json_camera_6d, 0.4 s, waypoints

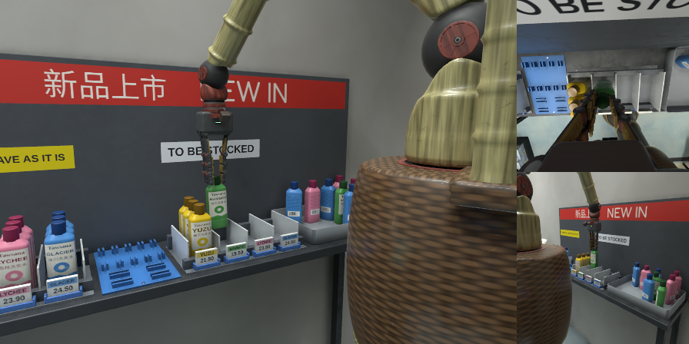R -120 12 966, 0 99 16, 87 -8 48, 25. Base. Camera 368, 0 -99 -16
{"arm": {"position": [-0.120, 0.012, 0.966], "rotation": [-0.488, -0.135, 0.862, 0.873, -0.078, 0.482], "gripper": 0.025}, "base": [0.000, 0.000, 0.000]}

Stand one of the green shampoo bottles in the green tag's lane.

{"arm": {"position": [-0.119, 0.022, 0.968], "rotation": [-0.488, -0.138, 0.862, 0.873, -0.075, 0.482], "gripper": 0.019}, "base": [0.000, -0.001, 0.000]}
